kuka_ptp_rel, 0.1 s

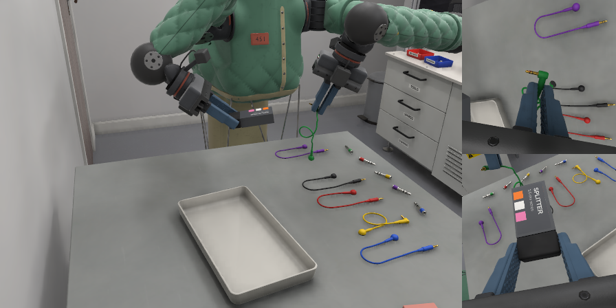R joints 130 -12 132 113 -90 -97 29, 714 -385 163, 34 74 -58, 91 -40 2, 46. L joints 91 16 -80 90 107 -85 45, 738 -176 165, -21 -32 -92, 46 80 -38, 6. Torso joints 532. Camera 1529 -729 526, -82 34 -46, 39 92 0

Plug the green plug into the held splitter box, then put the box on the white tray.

R: PTP_REL {A1 0.48, A2 0.80, A3 0.49, A4 -1.85, A5 1.37, A6 -0.06, A7 2.39}
R: GRIP(36.4)
L: PTP_REL {A1 -0.16, A2 -0.53, A3 0.72, A4 -1.38, A5 2.30, A6 0.93, A7 5.63}
L: GRIP(0.0)
